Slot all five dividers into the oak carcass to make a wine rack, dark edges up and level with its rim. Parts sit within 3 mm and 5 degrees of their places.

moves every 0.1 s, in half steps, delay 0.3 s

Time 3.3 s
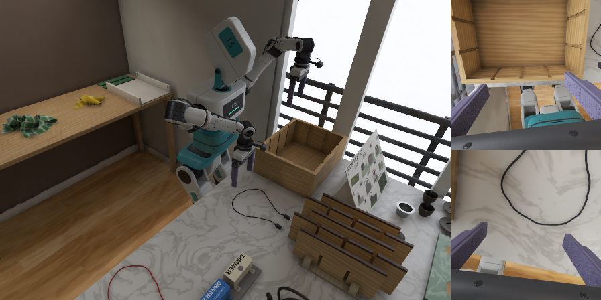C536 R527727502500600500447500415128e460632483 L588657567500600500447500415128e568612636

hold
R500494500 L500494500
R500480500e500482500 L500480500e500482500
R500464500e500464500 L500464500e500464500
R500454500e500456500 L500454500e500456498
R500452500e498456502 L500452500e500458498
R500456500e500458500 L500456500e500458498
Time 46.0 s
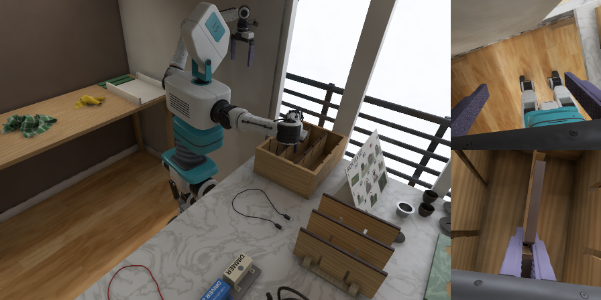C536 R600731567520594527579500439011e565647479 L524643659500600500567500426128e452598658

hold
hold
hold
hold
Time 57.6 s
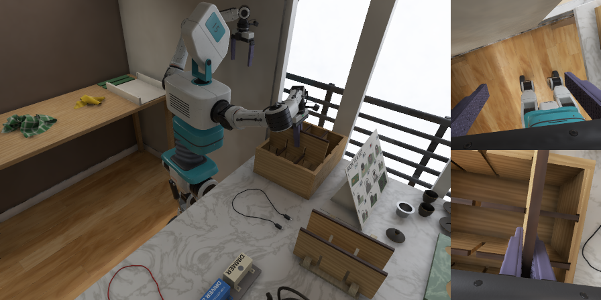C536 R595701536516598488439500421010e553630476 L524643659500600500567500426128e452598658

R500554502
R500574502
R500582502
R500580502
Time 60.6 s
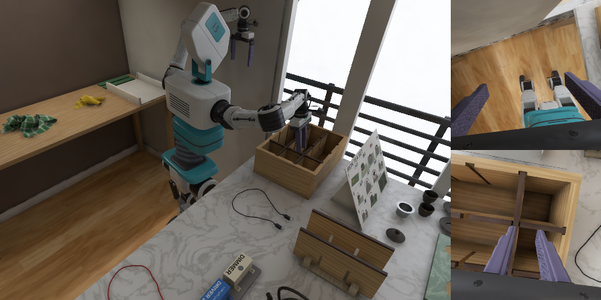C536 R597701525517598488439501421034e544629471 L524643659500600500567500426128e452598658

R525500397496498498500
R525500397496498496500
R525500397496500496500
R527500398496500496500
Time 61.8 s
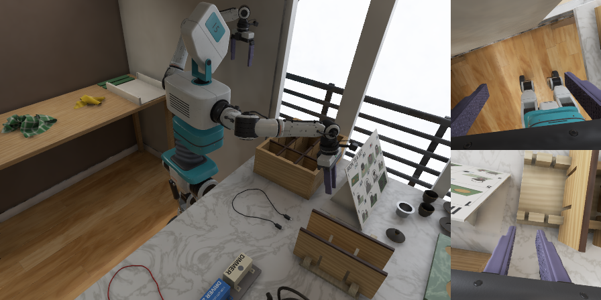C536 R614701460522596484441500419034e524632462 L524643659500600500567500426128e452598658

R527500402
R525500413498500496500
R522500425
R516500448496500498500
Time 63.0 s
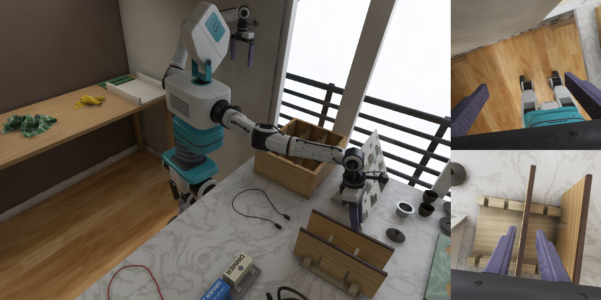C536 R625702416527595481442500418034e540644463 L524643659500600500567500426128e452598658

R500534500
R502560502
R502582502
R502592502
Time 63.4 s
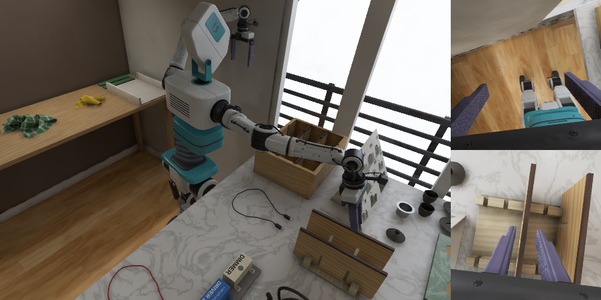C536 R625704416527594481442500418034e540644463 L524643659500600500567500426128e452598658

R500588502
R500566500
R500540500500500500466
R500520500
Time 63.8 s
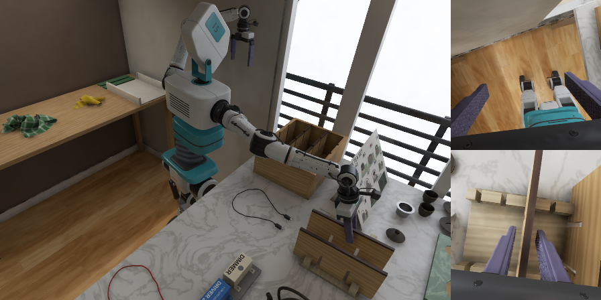C536 R625722417527594481442500418034e540650462 L524643659500600500567500426128e452598658

R498508500
hold
hold
hold
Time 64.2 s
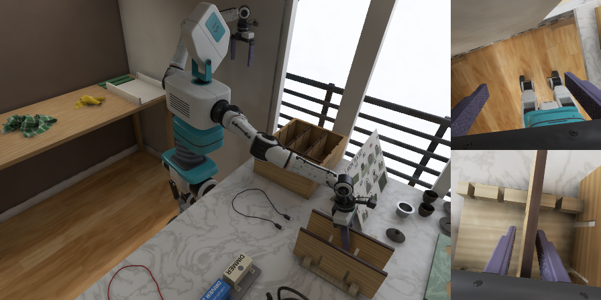C536 R625730417527594481442500418026e541653461 L524643659500600500567500426128e452598658

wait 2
R500480500
R500456500
R496426502
R492402505502500500500
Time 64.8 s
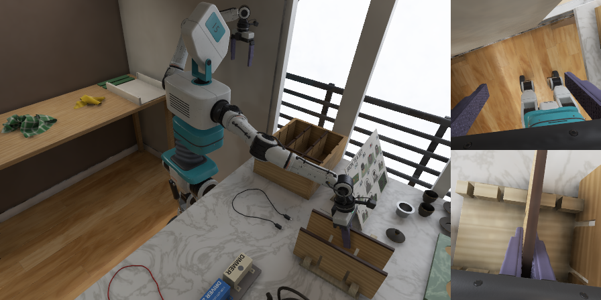C536 R625730417527594481442500418010e540653461 L524643659500600500567500426128e452598658

R483392512e480458500
R474394519e470450499
R468396522e462452500
R466396524e464454504
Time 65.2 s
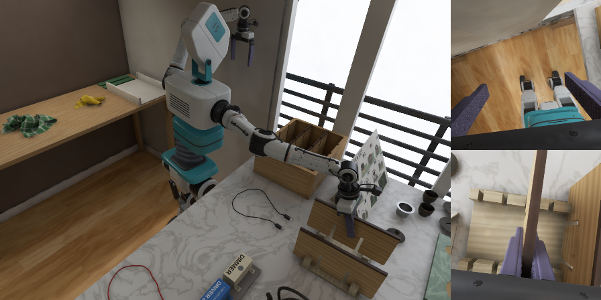C536 R624712417526595482442500418010e539648461 L524643659500600500567500426128e452598658

R465398526e465452508
R465402530
R464418540
R464436554
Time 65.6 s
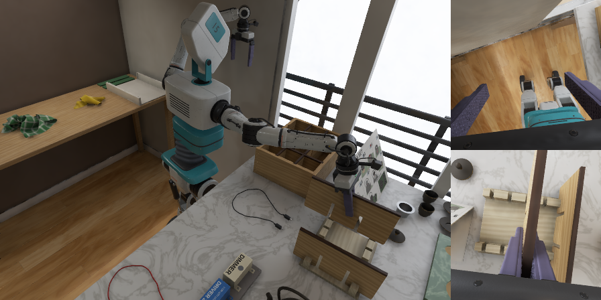C536 R617689422526595481442500418010e531638462 L524643659500600500567500426128e452598658

R464460572
R464480591e453500493
R463494601502500502500e464530482
R465498602e478542480
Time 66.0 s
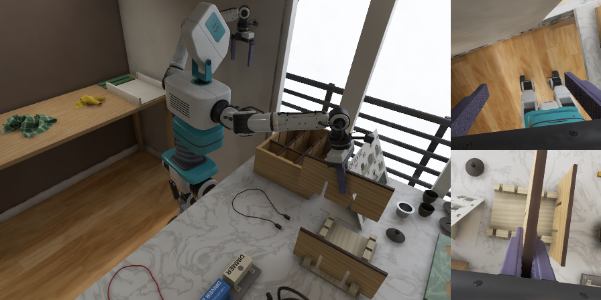C536 R609673432527594481442500418010e522629464 L524643659500600500567500426128e452598658

R465500604e483526488
R464500607502502500500
R464500607
R466500608
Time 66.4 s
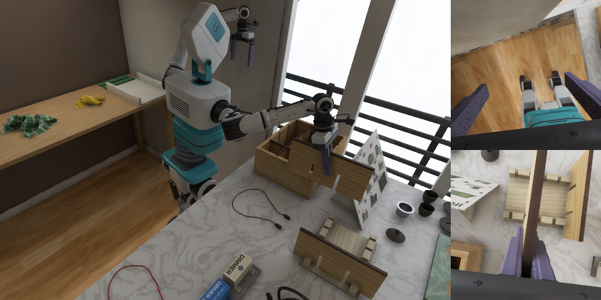C536 R602671451526594481442500419010e513632461 L524643659500600500567500426128e452598658

R472502608
R480506607
R492510606504500504500
R506516606
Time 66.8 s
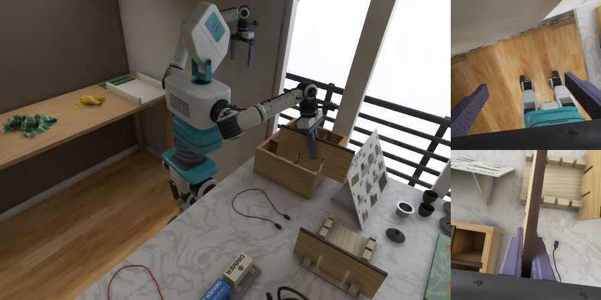C536 R594671477527594480441500419010e510631461 L524643659500600500567500426128e452598658

R520520606
R530524607504500502500
R534526607
R536526607504500502500
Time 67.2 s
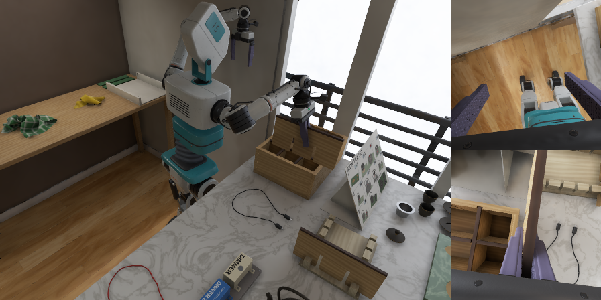C536 R593674500525595480441499420010e518626464 L524643659500600500567500426128e452598658

R538524604504502502500
R538524604e578474568
R538524604506500501500e567468575
R536522603506500501500
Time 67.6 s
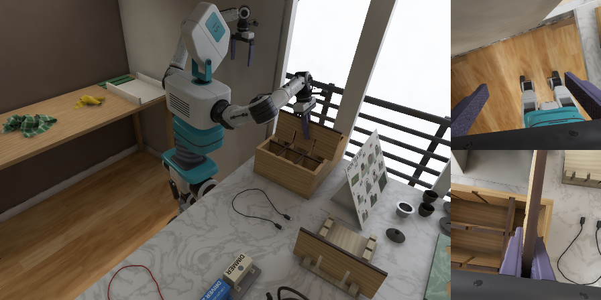C536 R600679523524595481440499420010e537621473 L524643659500600500567500426128e452598658

R530520591
R527518576504500500500
R520512552
R511506531504500500500
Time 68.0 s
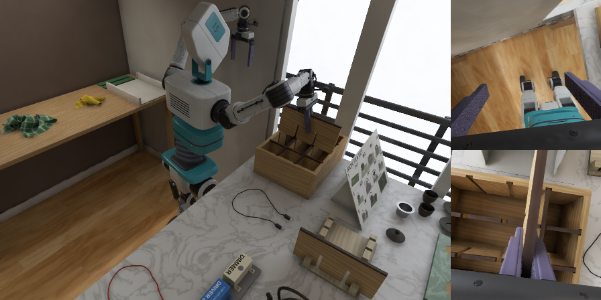C536 R607685545522596482439499421010e553613490 L524643659500600500567500426128e452598658

R506500515
R502498504
hold
hold
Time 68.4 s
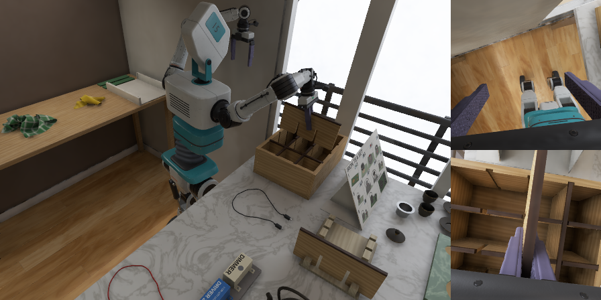C536 R610687554522596483439500421010e559610501 L524643659500600500567500426128e452598658

R500514500
R500528500
R500528500
R500520500
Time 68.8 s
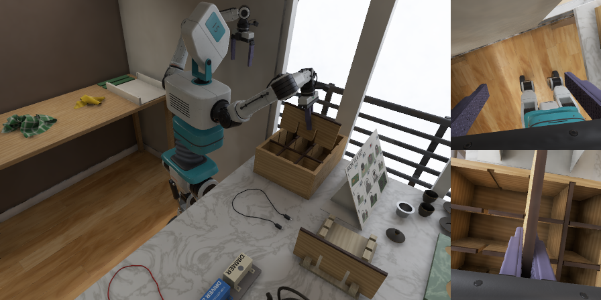C536 R611687555522596484439501421010e559610501 L524643659500600500567500426128e452598658

R500514500
R502512498
R502510498
R502510500498500500500
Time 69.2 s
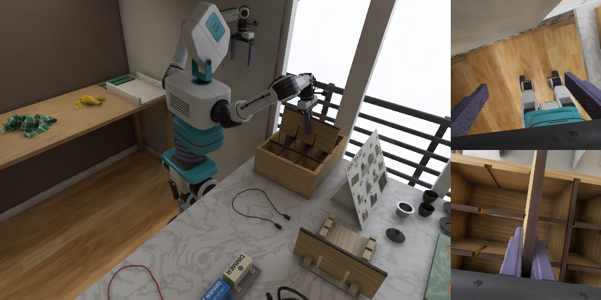C536 R611693555522596484439500421010e561612501 L524643659500600500567500426128e452598658

R498514502498500498500
R496518504495500494500
R494522503495500494500
R496518502497500494500e509508505
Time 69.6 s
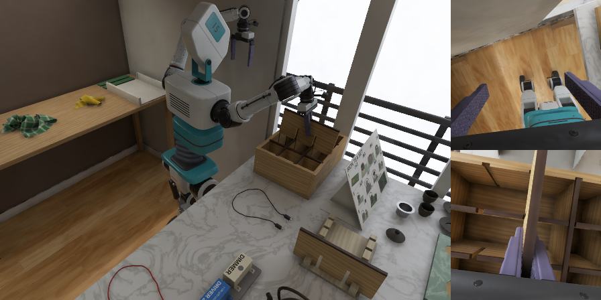C536 R611696554522596483439500421010e562612502 L524643659500600500567500426128e452598658

R498510502
hold
hold
hold
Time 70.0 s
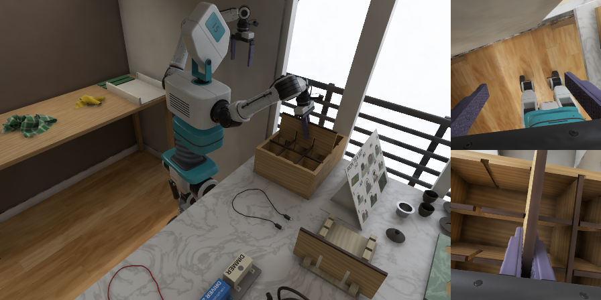C536 R610701555526594480439500421010e563612504 L524643659500600500567500426128e452598658

R500508500
R500530500
R500556500
R500574500
R498582500
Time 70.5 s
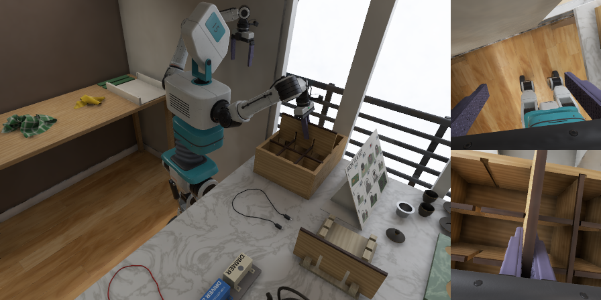C536 R610702555526595480439500421010e563613504 L524643659500600500567500426128e452598658

R498582500
R498570500
R498552502
R498534502
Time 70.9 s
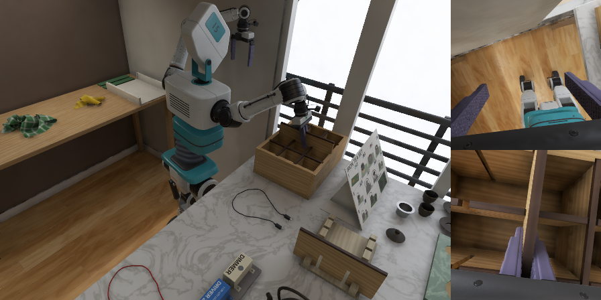C536 R610717555526594480439500421010e568617507 L524643659500600500567500426128e452598658

R500518500
R500510500500500500524
R500506500
hold
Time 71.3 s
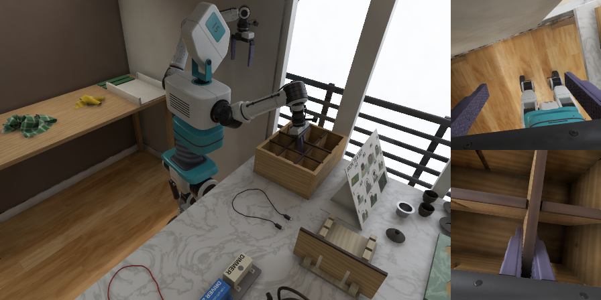C536 R610730555526594480439500421010e573621511 L524643659500600500567500426128e452598658

hold
hold
hold
hold
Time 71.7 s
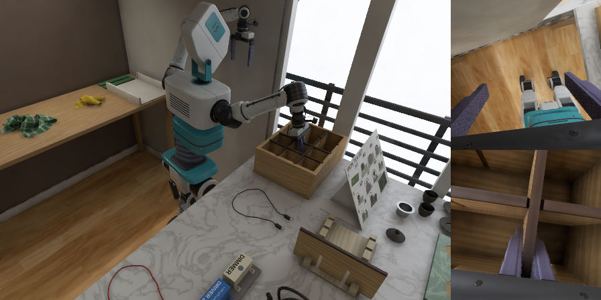C536 R610731555526595480439500421010e574622512 L524643659500600500567500426128e452598658

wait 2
R500484500
R500460500
R498432500
R498408498
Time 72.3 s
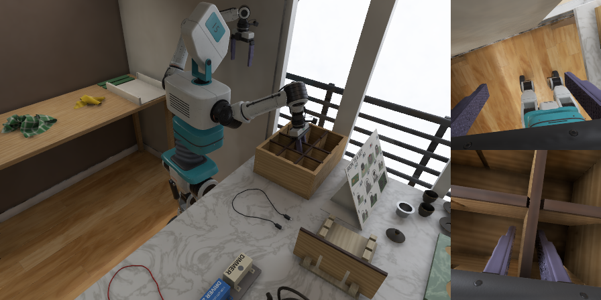C536 R610732555526594480439500421034e574622512 L524643659500600500567500426128e452598658

R500400496
R501406490
R502428466
R501452439
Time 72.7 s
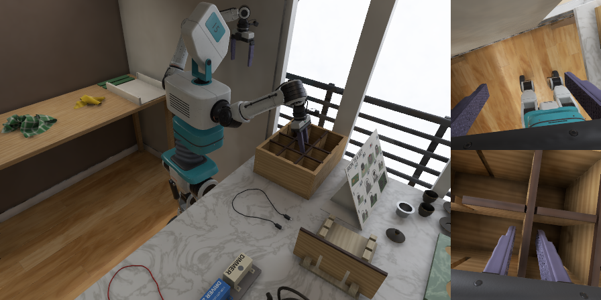C536 R610720555526595480439500421034e568618507 L524643659500600500567500426128e452598658

R500478413498500500500
R501494397e454532417
R500502391496500498500e445528422
R500504391e438518434
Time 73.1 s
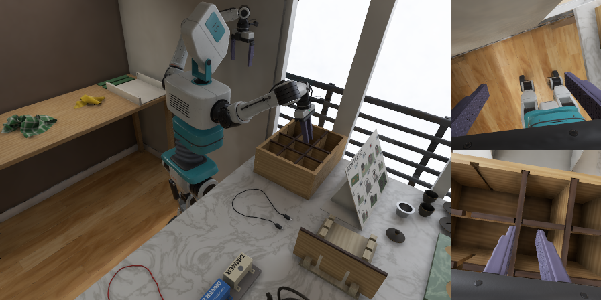C536 R610701548526595481439501421034e561616496 L524643659500600500567500426128e452598658

R500504391496500498500e432504447
R498502392e427494460
R498500390496500498500e426492468
R500500389e429494474
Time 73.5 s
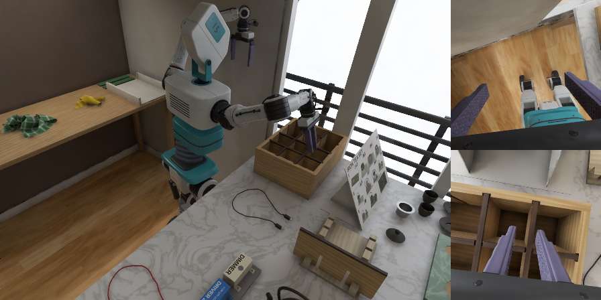C536 R611701525527594480440501420034e549623478 L524643659500600500567500426128e452598658

R500500389498500498500e435496479
R500502391498500498500
R500502391
R500500391496500498500
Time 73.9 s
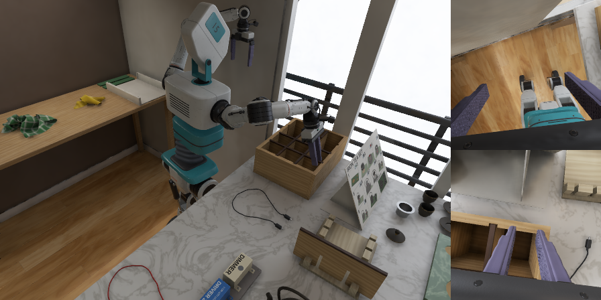C536 R610701501528594480440500420034e533622470 L524643659500600500567500426128e452598658

R500500391
R500500393
R498500394498500498500
R498502394
